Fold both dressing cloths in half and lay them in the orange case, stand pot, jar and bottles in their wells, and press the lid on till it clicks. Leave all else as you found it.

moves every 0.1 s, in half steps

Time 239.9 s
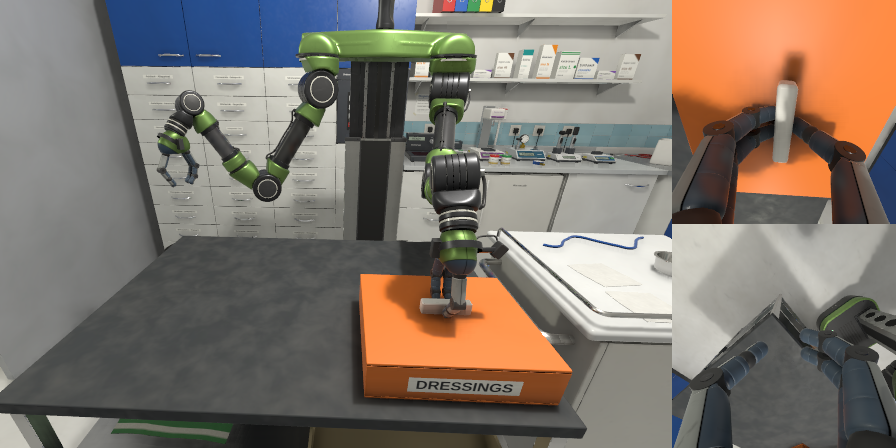C523 R378563485500600500560500580035t500474645i512526646m488526647e439575516 L552586361500600501496501400011t500514644i512485646m488485646e576555457

L502542504
L502538504
L502530504
L502520504
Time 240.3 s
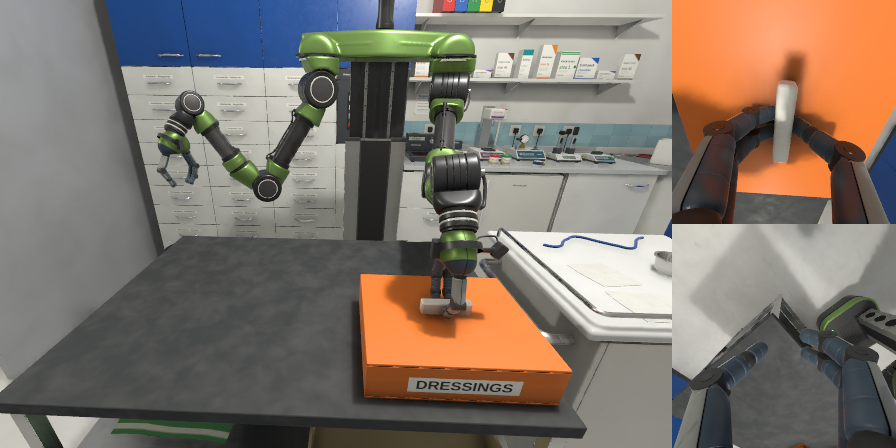C523 R378563485500600500560500580035t500474645i512526646m488526647e439575515 L552586361500600501496501400011t500514644i512485646m488485646e576554457

L502510504
L502504504
L502498504
L502494504
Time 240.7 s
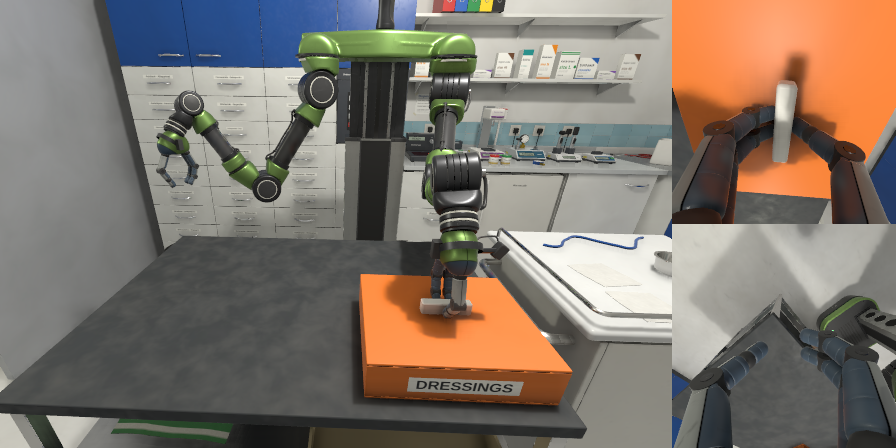C523 R378563485500600500560500580035t500474645i512526646m488526647e439575515 L552586361500600503496503400011t500514644i512485646m488485646e576554457

L502492504
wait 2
L502494504t500479489i500518492m500518492
Lt500492497i500506498m500506498
L502496504t500501500i500499500m500499500
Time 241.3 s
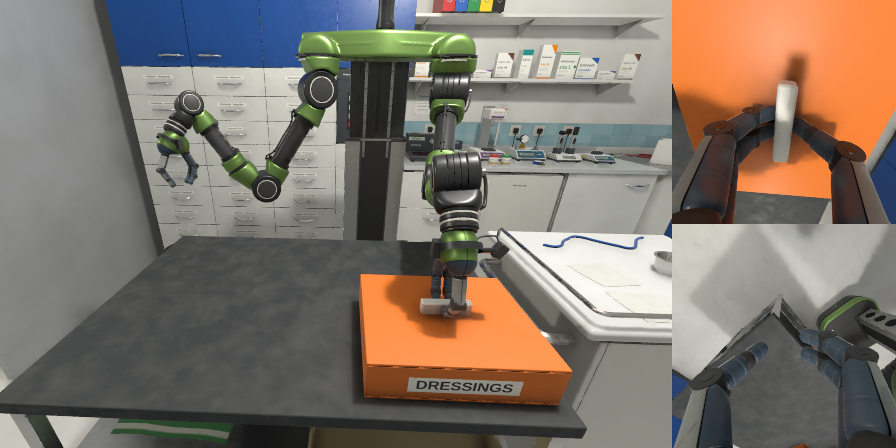C523 R378563485500600500560500580035t500474645i512526646m488526647e439575516 L552586361500600503496503400013t500515645i512485647m488485647e576555457

Lt500502500i500498500m500498500
Lt500502500i500497500m500497500
Lt500503500i500496500m500496500
Lt500508500i500492500m500492500
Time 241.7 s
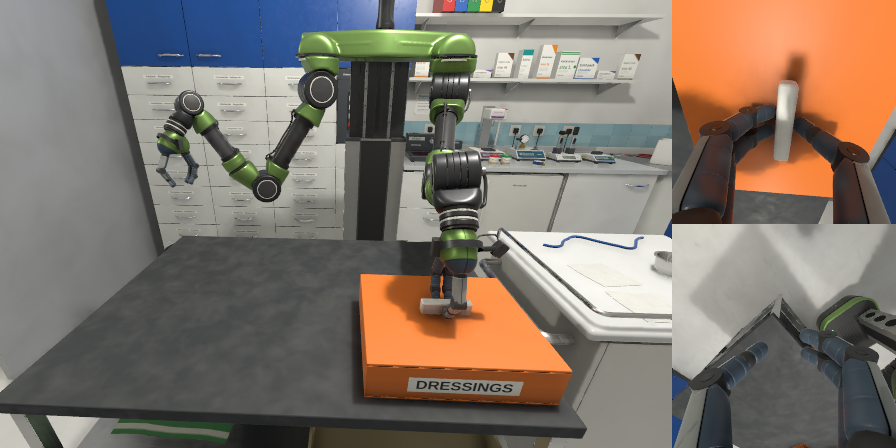C523 R378563485500600500560500580035t500474645i512526646m488526647e439575516 L552585361500600503496503400021t500519645i512481647m488481647e576555457

Lt500508500
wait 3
L502500502
hold
hold
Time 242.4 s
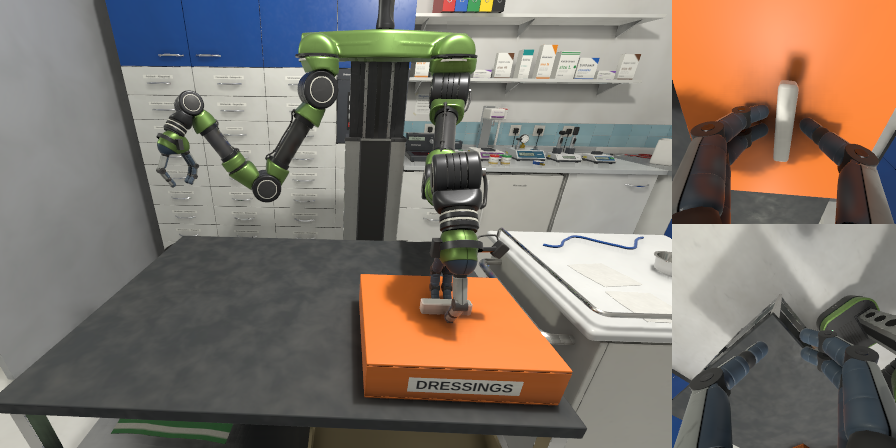C523 R378563485500600500560500580035t500474645i512526646m488526647e439575516 L552586361500600503496503400034t500526645i512475647m488475647e576555457

L502494502
L502482504t500500501
L502466506
L502446516
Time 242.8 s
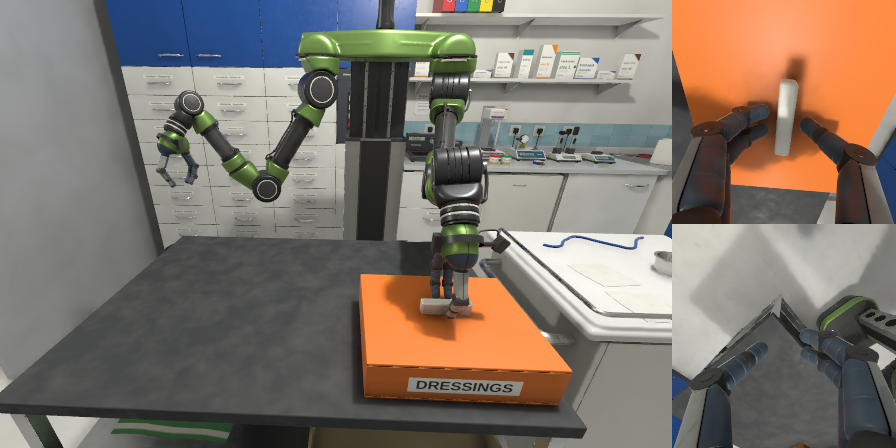C523 R378563485500600500560500580035t500474645i512526646m488526647e439575516 L552582362500600503496503400034t500526646i512475647m488475647e576554457

L503428528
L503416542
L505414550
L505428546
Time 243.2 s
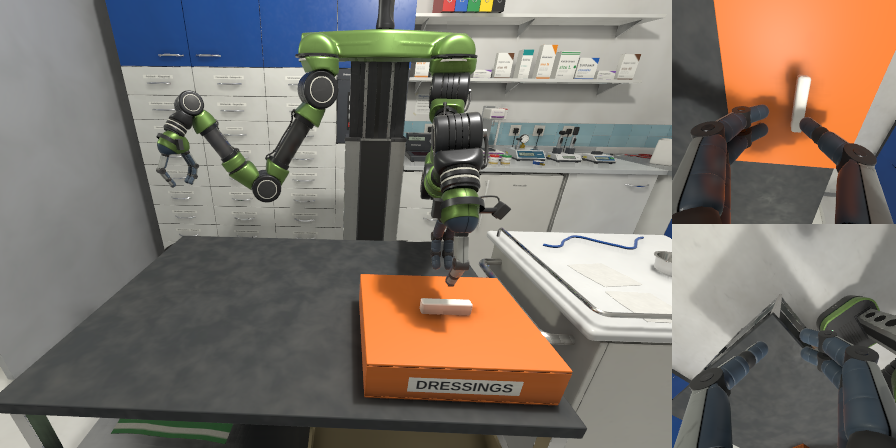C523 R378563485500600500560500580035t500474645i512526646m488526647e439575516 L552569368500600502496502400034t500526646i512475647m488475647e575554457

L505446534
L503468520
hold
hold
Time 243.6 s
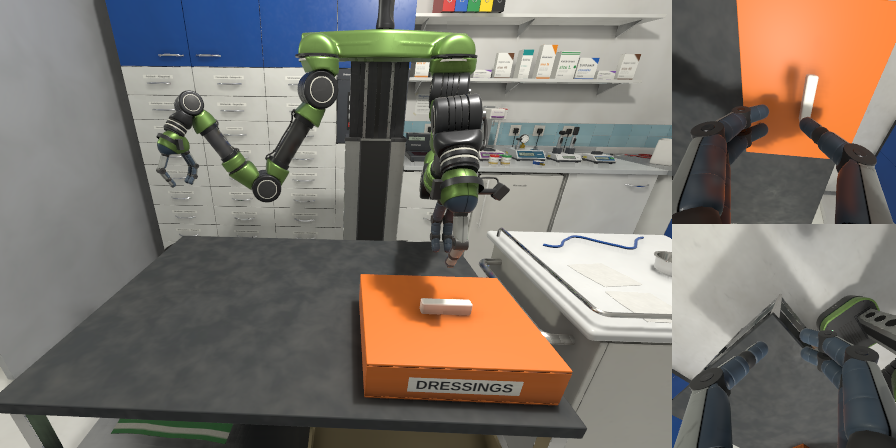C523 R378563485500600500560500580035t500474645i512526646m488526647e439575516 L552563372500600503496503400034t500526646i512475647m488475647e575554457

hold
hold
hold
hold
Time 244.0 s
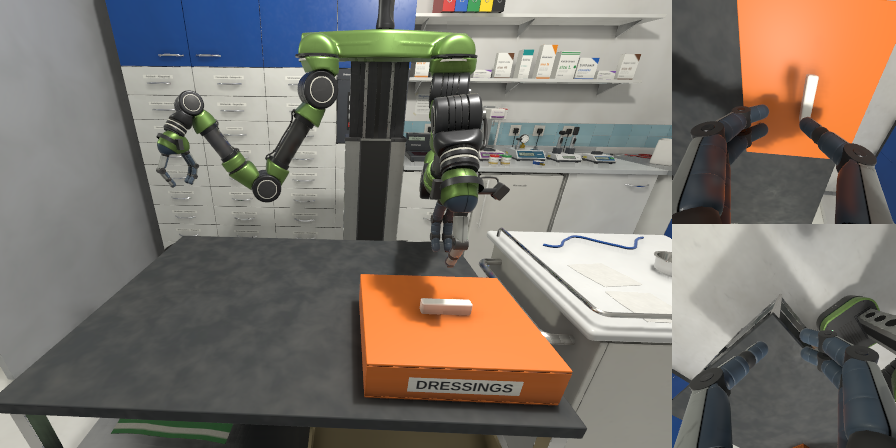C523 R378563485500600500560500580035t500474645i512526646m488526647e439575516 L552563372500600503496503400034t500526646i512475647m488475647e575554457

hold
hold
hold
hold
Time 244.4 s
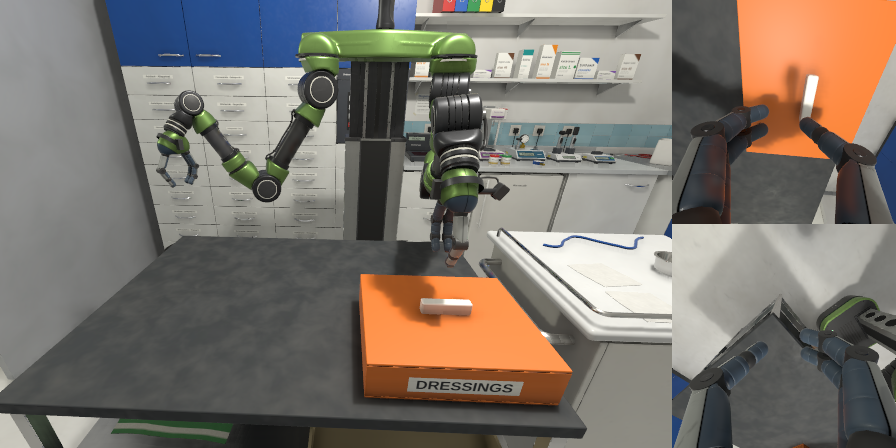C523 R378563485500600500560500580035t500474645i512526646m488526647e439575516 L552563372500600503496503400034t500526646i512475647m488475647e575554457

done
